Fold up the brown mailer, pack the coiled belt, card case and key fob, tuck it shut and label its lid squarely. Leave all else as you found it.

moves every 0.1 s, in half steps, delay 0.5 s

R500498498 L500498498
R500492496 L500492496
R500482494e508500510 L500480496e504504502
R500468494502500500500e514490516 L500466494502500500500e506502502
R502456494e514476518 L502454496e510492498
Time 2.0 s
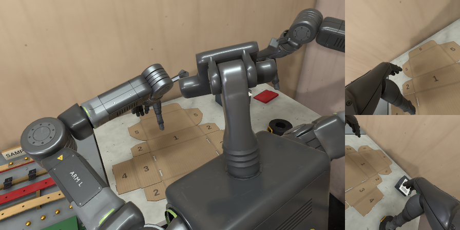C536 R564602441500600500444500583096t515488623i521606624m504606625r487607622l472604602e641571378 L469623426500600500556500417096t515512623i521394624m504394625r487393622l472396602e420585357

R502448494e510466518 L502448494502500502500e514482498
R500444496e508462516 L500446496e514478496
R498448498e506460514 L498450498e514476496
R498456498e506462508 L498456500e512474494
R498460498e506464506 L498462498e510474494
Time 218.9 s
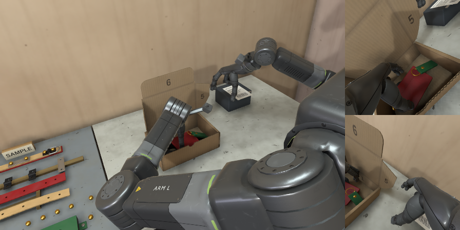C536 R535624463474596490438492578084t515497624i524596626m506597625r490540566l479540560e632614431 L489648426500600499525499403085t515503624i524403625m507404625r490460566l479461560e465603329

L501514498
L501538498
L501552498t499497501
L501548498t499497501
L501538498
L500546496t500494501
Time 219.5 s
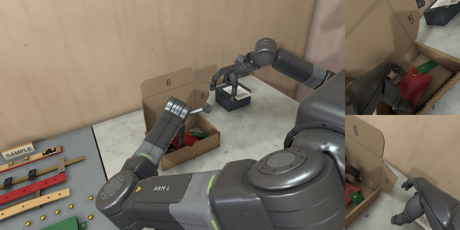C536 R535624463474596490438492578084t515497624i524596626m506597625r490540566l479540560e632614431 L489648426500600500525500403085t515503624i524403625m507404625r490460566l479461560e465603329

L498534495
Lm500497501
Lt501495501m500496502
Lm500496502
Lm501495502
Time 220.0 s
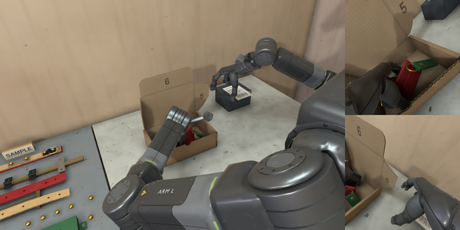C536 R535624462474596490438491578084t515497624i524596626m506597625r490540566l479540560e632614431 L489657427500600501525501403085t514504624i524403625m506406624r490460566l479461560e468606329

R491500500500502500500t500503500i500498500m500497500 Lt501494501m501494502
R466502495500512500500t500505500i500497500m500495500 Lt502494501
R442504489500522500500i500497500m500495500 Lm501493502
R428506481500524500500t500504500i500497500m500495500 Lm501493502
R436506472500520500500t500504500i500497500m500496500 Lt502494501m501493502
R470504463i500497500 Lm501492502
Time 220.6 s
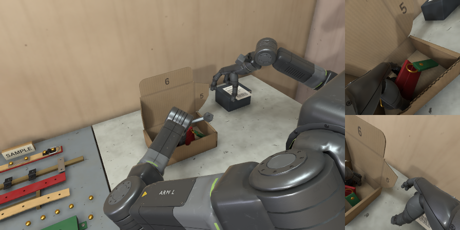C536 R535624462474596490438491578084t515497624i524596626m506597625r490540566l479540560e632614431 L489657427500600501525501403085t514504624i524403625m506406624r490460566l479461560e468607329

R503506456i500497500
R521512452t500504500i500499500m500497500r500500499 Lm500491502
R522516451498500499500t500512500i500496500m500494499r500500497l500500498e526512487
R516522450t501519499i499491500m500491499 Lt502494501m500490501
R506522451t500496500i500496500m500501500r500500501l500499501 L498534495t502494501
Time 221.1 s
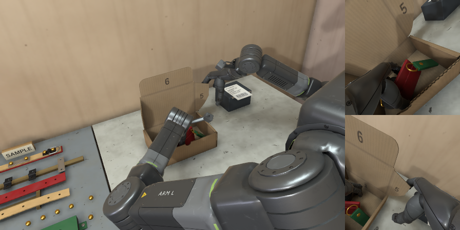C536 R522625457473596494452491587071t515504624i524591626m506589625r490540566l479540560e617618429 L489656427500600502525502403085t515504624i524403625m507406625r490460566l479461560e468607329

R491514454i500496500r500500502l500500501 Lm500490501
R475504459i500493500 Lt503494501m499490501
R456492472501498498500i500489501 Lm500489500
R444484486504496502500t500499500i502486501
R443480501507496504500i502488501 Lt505493501
